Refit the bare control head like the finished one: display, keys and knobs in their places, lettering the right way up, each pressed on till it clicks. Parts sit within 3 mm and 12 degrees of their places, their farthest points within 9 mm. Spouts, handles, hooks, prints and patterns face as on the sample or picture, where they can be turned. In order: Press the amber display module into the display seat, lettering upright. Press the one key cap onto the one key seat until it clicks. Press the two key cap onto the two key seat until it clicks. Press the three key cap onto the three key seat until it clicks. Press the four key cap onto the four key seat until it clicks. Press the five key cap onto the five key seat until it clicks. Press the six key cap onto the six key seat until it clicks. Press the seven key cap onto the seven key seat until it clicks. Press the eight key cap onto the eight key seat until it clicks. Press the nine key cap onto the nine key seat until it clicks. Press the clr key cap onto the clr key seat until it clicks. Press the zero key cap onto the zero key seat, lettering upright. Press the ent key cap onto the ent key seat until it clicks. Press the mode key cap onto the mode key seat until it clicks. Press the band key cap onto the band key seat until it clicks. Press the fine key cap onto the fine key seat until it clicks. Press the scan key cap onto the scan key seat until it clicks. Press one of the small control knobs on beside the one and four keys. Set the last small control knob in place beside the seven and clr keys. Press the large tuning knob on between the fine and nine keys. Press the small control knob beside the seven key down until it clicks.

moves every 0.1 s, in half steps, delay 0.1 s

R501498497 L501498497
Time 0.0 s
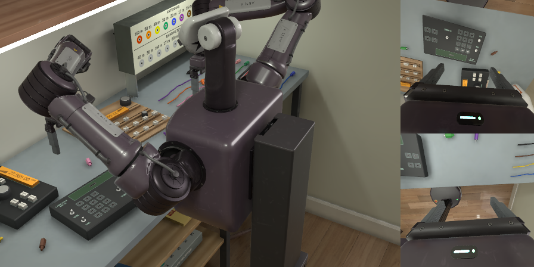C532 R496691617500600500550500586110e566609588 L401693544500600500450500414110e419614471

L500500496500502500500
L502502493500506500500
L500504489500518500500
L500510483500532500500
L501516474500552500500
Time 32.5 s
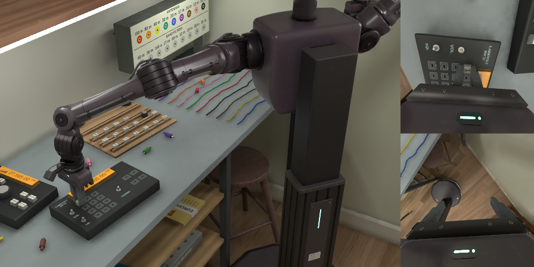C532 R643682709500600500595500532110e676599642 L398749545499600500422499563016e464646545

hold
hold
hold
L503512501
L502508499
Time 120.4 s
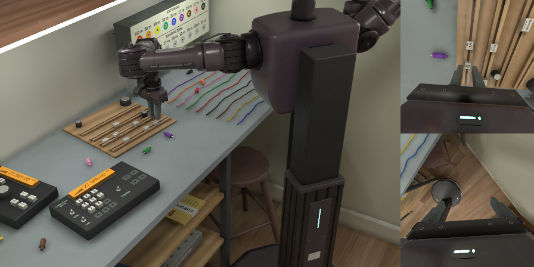C532 R643681709500600500595500532110e676600642 L446749672500600500423500564023e441658602

L501512497
L499520498
L500522500
L502520499
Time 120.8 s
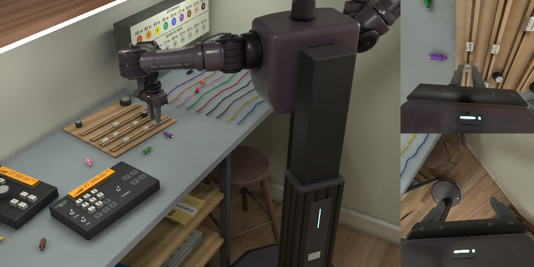C532 R643681709500600500595500532110e676600642 L446752672500600500423500564023e441659603

L502512499
hold
hold
L501498497500500500477
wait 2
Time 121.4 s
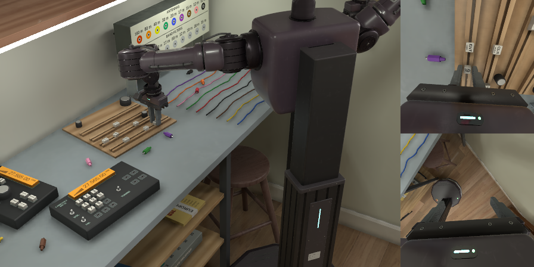C532 R643681709500600500595500532110e676600642 L446755672500600500423500564023e442660603

hold
hold
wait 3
L501494497
L501486497
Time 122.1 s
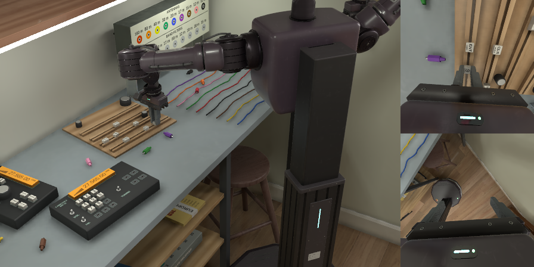C532 R643681709500600500595500532110e676600642 L446755672500600500423500564015e441660603

L501470497
L500454494501500502500
L497444482503500501500
L493446466504500500500
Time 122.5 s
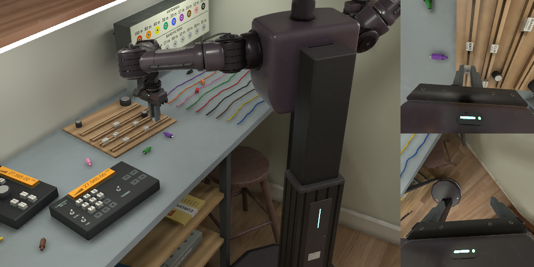C532 R643681709500600500595500532110e676600642 L445749672500600500423500564015e441658601

L489458444507500502500
L485472422511500500500
L479484401511500500500
L476488387511500500500
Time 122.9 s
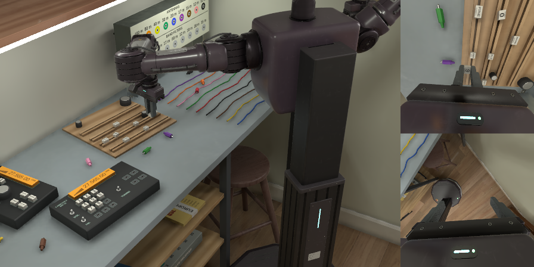C532 R643681709500600500595500532110e677600642 L443739660499600506423495564015e443654584

L476490381509500501500e555472376
L476492376506500500500e567476384
L476494376506498500500
L476494374
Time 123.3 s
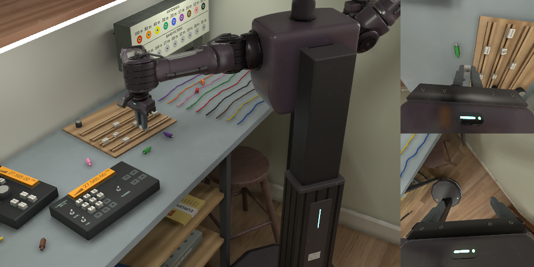C532 R643681709500600500595500532110e676599642 L437737634499599513423491564015e455647557

L475496373e577476428
L473498373e572480442
L475502373e566478455
L474502371496500500500e554476469
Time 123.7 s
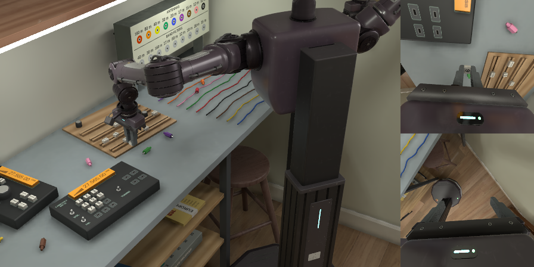C532 R643681709500600500595500532110e676599642 L431737606498599515423489563015e472642540

L475504373494500500500e542478480
L475506373494498500500e532478488
L476508374491498499500e519480495
L477508378489500500500e510488498
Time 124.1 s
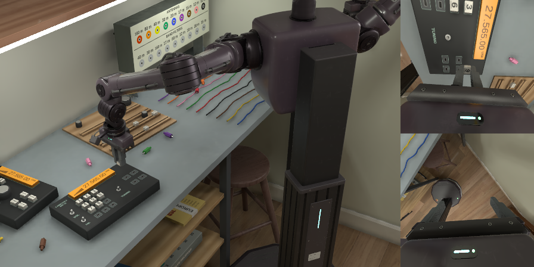C532 R643681709500600500595500532110e676599642 L425738581499599512423491563015e482637534

L480506392489500500500
L485506410489500498500
L488508436489500500500
L493508460494498500500
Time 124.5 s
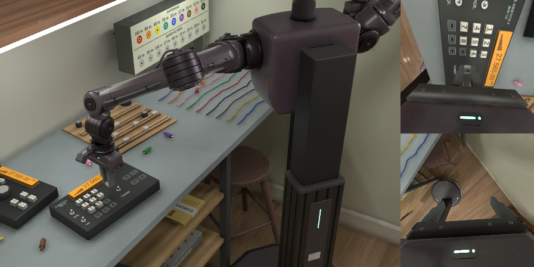C532 R643681709500600500595500532110e676599642 L420740553500600504423498563015e482634535

L498510477496500500500
L499514492
L501512497
L502506499
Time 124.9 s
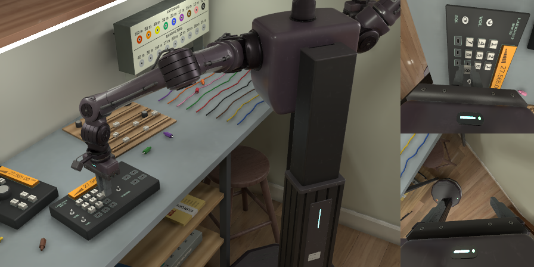C532 R643681709500600500595500532110e676599642 L418743547500600500423500563015e481634536

hold
hold
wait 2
L503498501
hold
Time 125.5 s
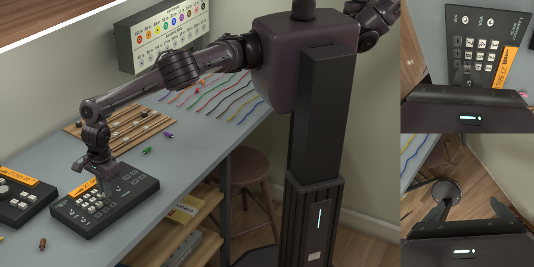C532 R643681709500600500595500532110e676599642 L418744547500600500422500563015e480635536

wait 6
L502500499
L502504499500498500500
L500510500
L500514500
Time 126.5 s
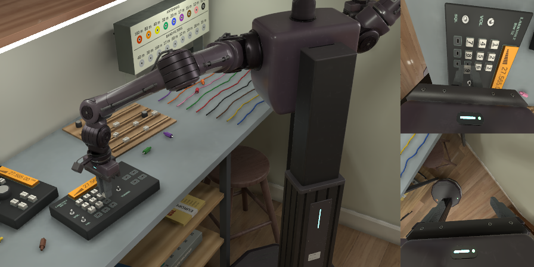C532 R643681709500600500595500532110e676599642 L418744548500600500422500563015e480635536

L502514499
L502512499
L501512497
L501514497
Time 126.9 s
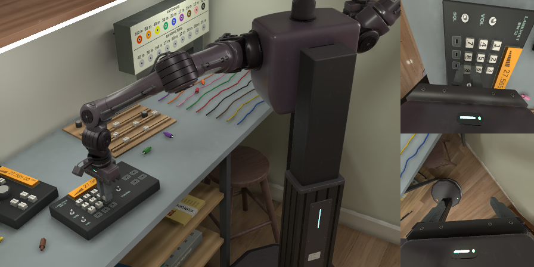C532 R643681709500600500595500532110e676599642 L418747548500600500422500562015e479636536

L502516499
L502516499
L502520499
L502522499
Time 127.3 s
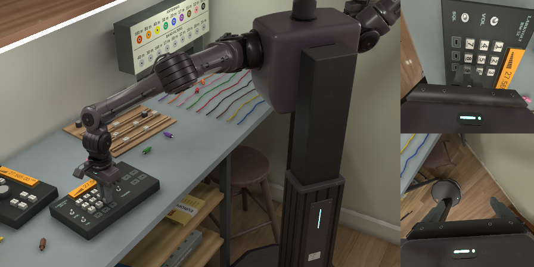C532 R643681709500600500595500532110e676599642 L418749548500600500422500562015e478637536

hold
hold
L502518499
hold
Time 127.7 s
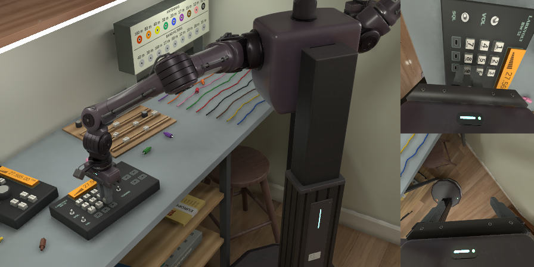C532 R643682709500600500595500532110e676599642 L418750548499600500422499562015e478638536

hold
L502512499
L502508499500500500500
L502504499
L502500499500500500510
L502500499500500500505
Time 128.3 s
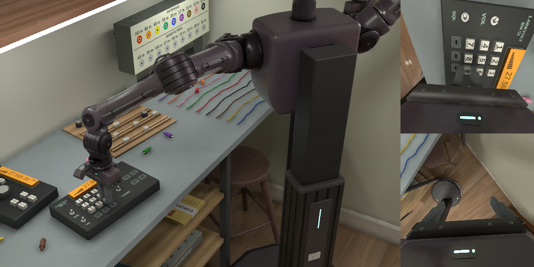C532 R643681709500600500595500532110e676599642 L418750548499600500422499562015e479637536

hold
hold
hold
hold
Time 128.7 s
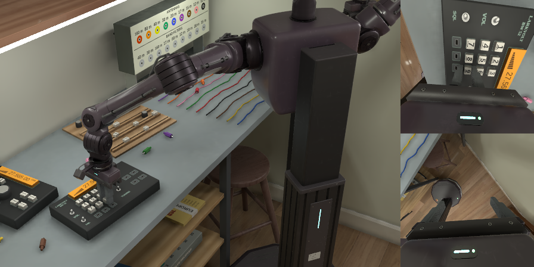C532 R643681709500600500595500532110e676599642 L418750547499600500422499562020e479637536

L502498499
hold
hold
L502494499e505504496
L502488499
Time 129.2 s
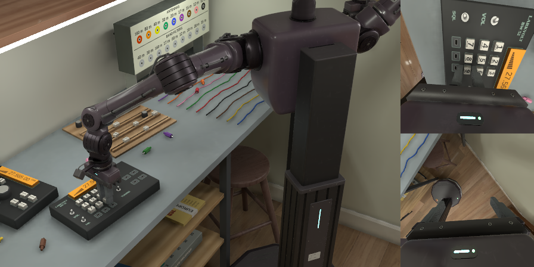C532 R643681709500600500595500532110e676599642 L418750548499600500422499562020e479637536

L503478501
L502470506500500500503
L503472520503500501500
L504480537
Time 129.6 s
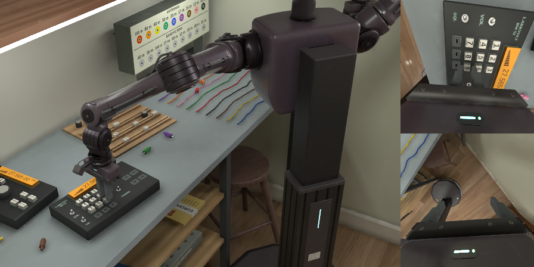C532 R643681709500600500595500532110e676599642 L418745548499600500422500562020e480636535

L506486560504500500500
L506490583505500502500
L506490605505500502500e485514506
L507490619504502500500e474520510
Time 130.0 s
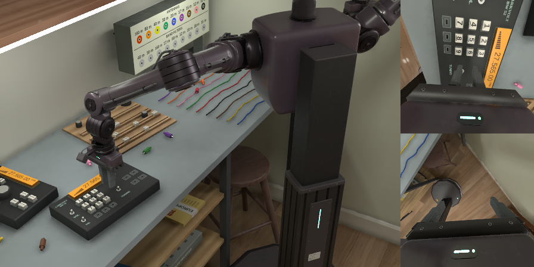C532 R643681709500600500595500532110e676599642 L419742561498600503422497562023e480635536

L509492625504502500500e462520519
L508492628504500500500e452522527
L508494628503500501500
L510496627
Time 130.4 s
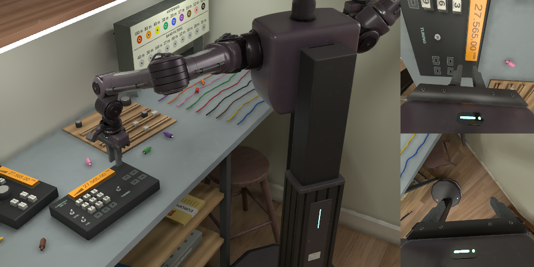C532 R643681709500600500595500532110e676599642 L421740589497600506422494563023e472640540

L510498627
L509500625e433530566
L509502625e435532581
L509502625500502500500e438528590
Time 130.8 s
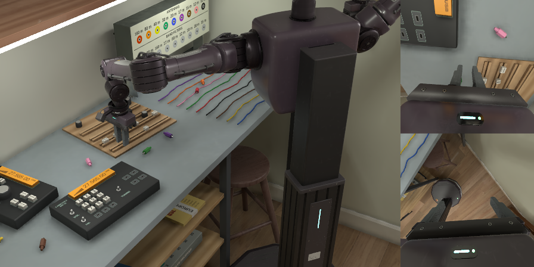C532 R643681709500600500595500532110e676599642 L423740618497600506422494563023e458645553

L511504624497502499500
L509504625497500499500
L511508618497500497500
L510508610495502498500
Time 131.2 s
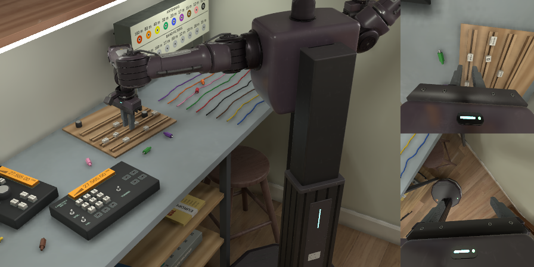C532 R643681709500600500595500532110e676599642 L424741646498600504423496563023e445652575

L510512593496502500500
L508516572497500499500
L505522545497500499500
L504524526
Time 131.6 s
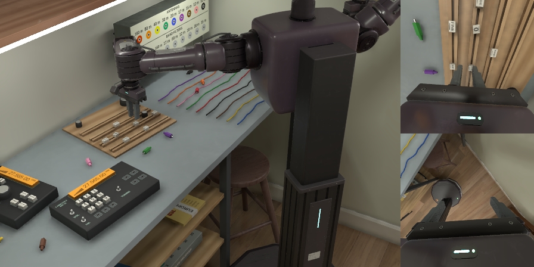C532 R643681709500600500595500532110e677599642 L426744666500600501423499564023e441657597

L502518510
L501508502
hold
L501500497
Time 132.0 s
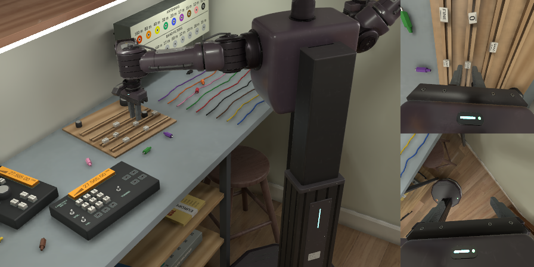C532 R643681709500600500595500532110e677600641 L427749671500600500423500564023e441659602

hold
hold
L502500499
L500504500
L499512498
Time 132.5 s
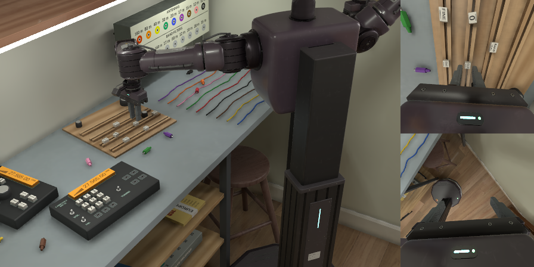C532 R643681709500600500595500532110e677599642 L426749671500600500423500564023e441659602

L501520497498500501500
L501522497
L500518500
L501510497
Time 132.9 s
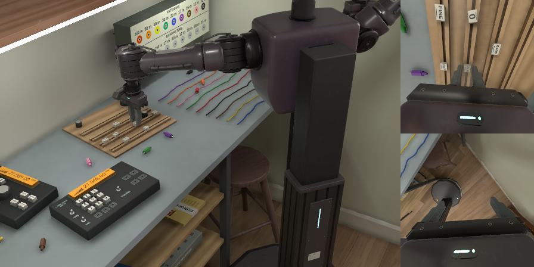C532 R643681709500600500595500532110e677599642 L426754671500600499423500564023e442660604

L503504497
hold
L502498499
L502498499500500500477
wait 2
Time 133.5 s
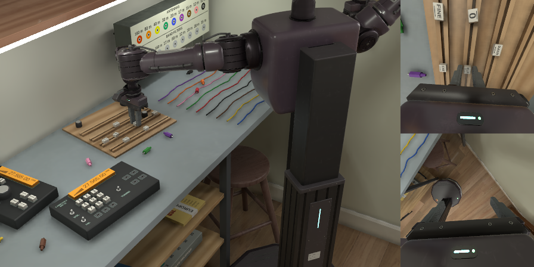C532 R643681709500600500595500532110e676599642 L426755671500600499423500564023e442661604

hold
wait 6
L501498497
hold
L501498497
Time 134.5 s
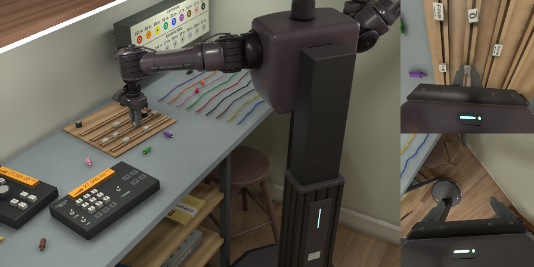C532 R643681709500600500595500532110e677599642 L426755671500600499423500564015e442661604

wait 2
L501494497
L501486497
L501468497e499482496
L502452493502500499500e498478488
